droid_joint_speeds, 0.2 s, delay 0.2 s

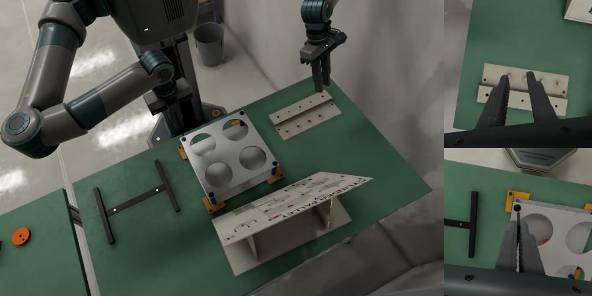R joints 84 32 -84 131 -92 94 -82, 435 -100 199, 0 1 -100, -2 100 1, 4. L joints 89 71 -92 130 -112 82 77, 530 388 201, 33 8 -94, 29 -96 1, 29. Torso joints 800. Base. Camera 1015 -159 1013, -46 15 -87, 44 90 -7

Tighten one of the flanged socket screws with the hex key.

[0.00, 0.00, 0.00, 0.00, 0.00, 0.00, 0.00, 1.00, 0.00, 0.00, 0.00, -0.01, 0.00, 0.00, 0.00, 0.78, 0.000, 0.000, 0.000, 0.00]
